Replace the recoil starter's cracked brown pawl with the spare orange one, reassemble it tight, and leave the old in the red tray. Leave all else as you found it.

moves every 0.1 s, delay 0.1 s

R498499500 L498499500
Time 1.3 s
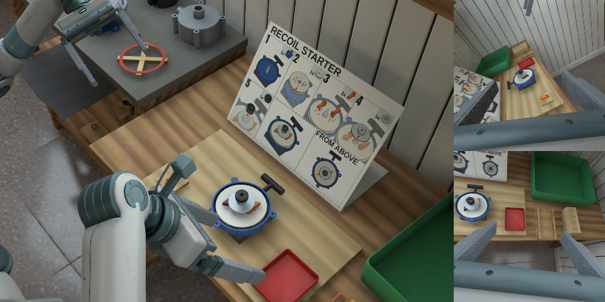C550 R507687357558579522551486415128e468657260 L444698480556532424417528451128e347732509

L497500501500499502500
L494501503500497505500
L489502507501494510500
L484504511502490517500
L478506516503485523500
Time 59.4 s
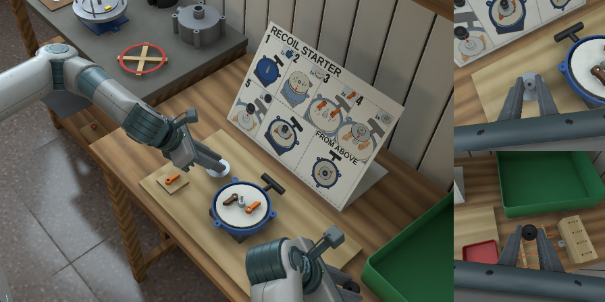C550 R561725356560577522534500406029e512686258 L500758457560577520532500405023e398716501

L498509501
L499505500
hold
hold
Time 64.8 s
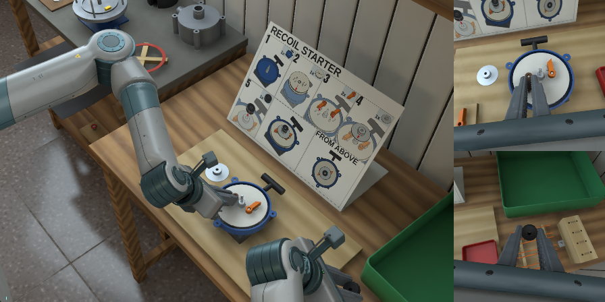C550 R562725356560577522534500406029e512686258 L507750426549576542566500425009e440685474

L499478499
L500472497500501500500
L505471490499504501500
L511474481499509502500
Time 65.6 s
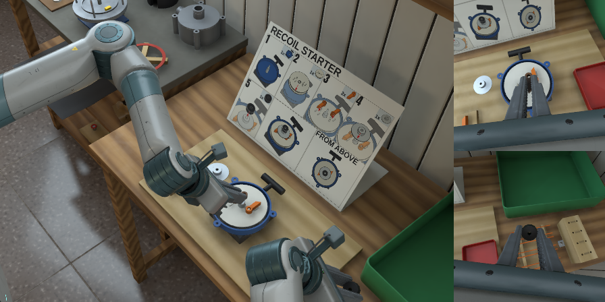C550 R561725356560577522534500406029e512686258 L513738417551579534555501416009e443677470

L535512443498529501500
L533517446498530499500
L530523450498530498500
L527528455499529496500e506523490
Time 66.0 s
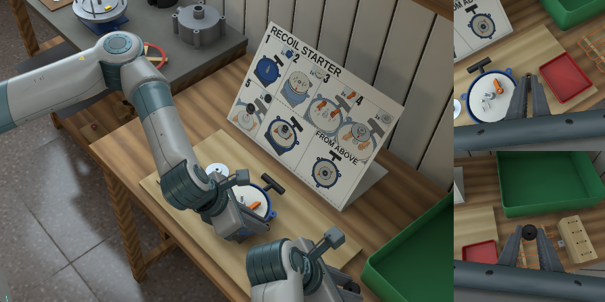C550 R562725356560577522534500406029e513686258 L525741398557581516527501404009e448679463

L522529460499526495500
L518527467499523495500
L513521475499518495500
L508515483500513496500
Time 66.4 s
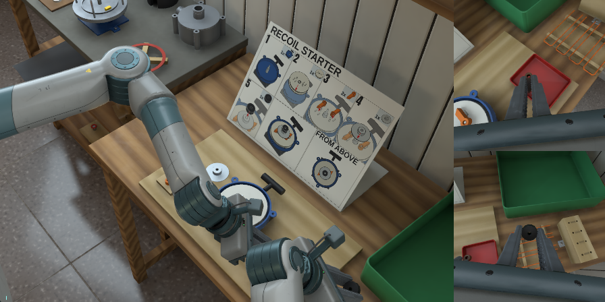C550 R562725356560577522534500406029e513686258 L533750384562578498497500400009e450686459

L504508491
hold
hold
hold
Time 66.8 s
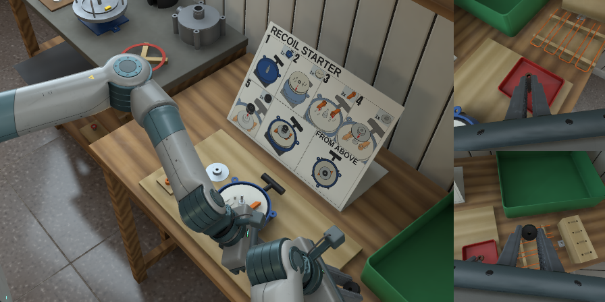C550 R562725356560577522534500406029e512686258 L536754380564576491485500401009e450690459

hold
L499504501
L499509501
L498515501
L498518501
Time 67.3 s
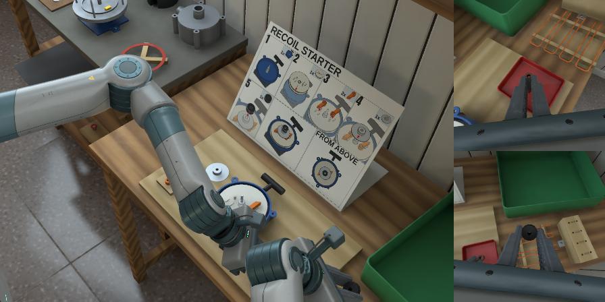C550 R562725356560577522534500406029e512686258 L536756380564576491485500401009e450691459

L498516500
L499511500
L498506500
hold
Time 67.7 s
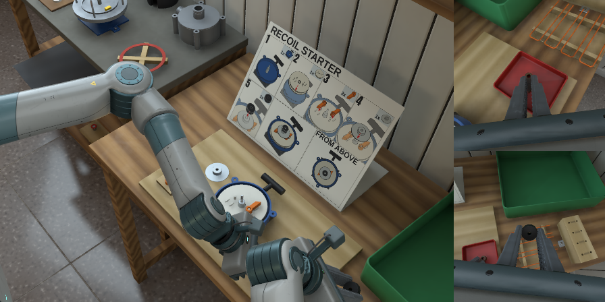C550 R562725356560577522534500406029e512686258 L536761380564576491485500401009e450695458

hold
L499499500
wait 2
L499499500500500500517
hold
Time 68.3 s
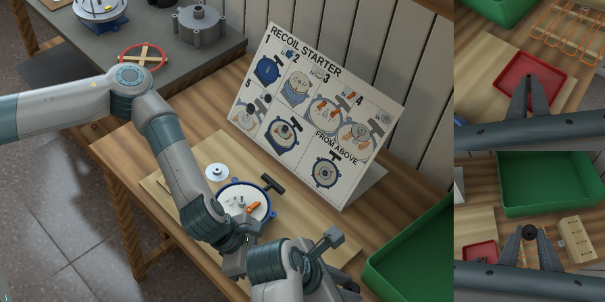C550 R561725356560577522534500406029e512686258 L536762380564576491485500401009e450695458

hold
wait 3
L498495501
L497490501e500491502
L494481503501502500500
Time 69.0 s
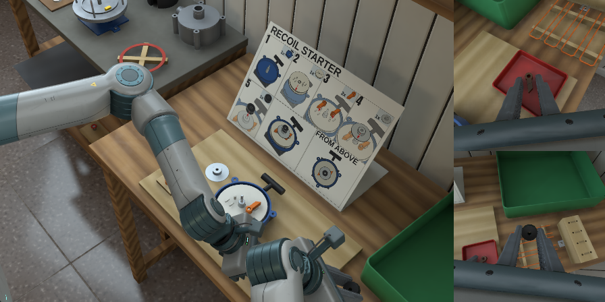C550 R562725356560577522534500406029e512686258 L535761380564576491485500401026e450695458

L491472506503504501500
L485463513508510503500
L479457521514517505500
L472457531520525507500
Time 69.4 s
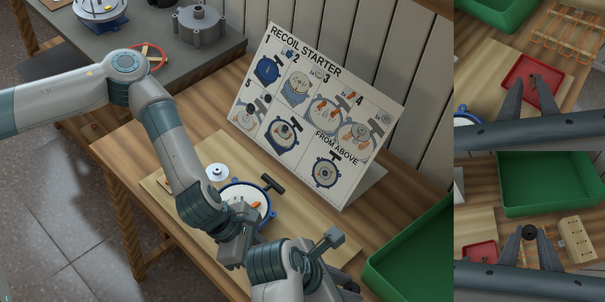C550 R562725356560577522534500406029e512686258 L533752382562578490479505402026e449688461

L465460539524532509500
L460468546526537511500e473440527
L455476550526540512500
L451486553525542512500
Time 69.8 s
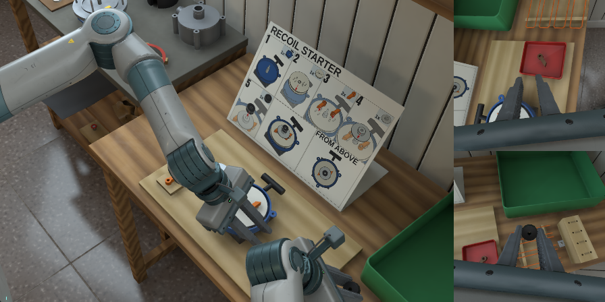C550 R562725356560577522534500406029e512686258 L522740395551585492445526420026e443668469

L449493555523544513500
L447498557521545513500
L447500558519545513500
L446502558517546513500e462491531
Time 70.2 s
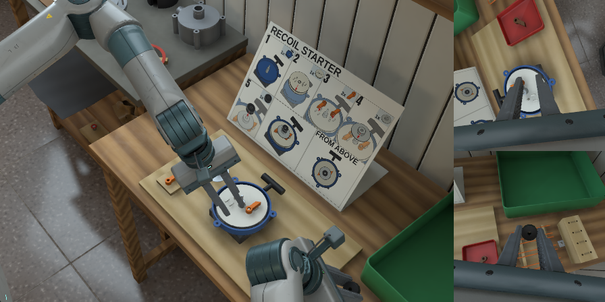C550 R562725356560577522534500406029e512686258 L506738413536593494412532464026e431657480

L446503557516546514500e462495530
L447507556514547514500e464501528
L449512554512547514500e467508526
L451521552509546514500e470513524
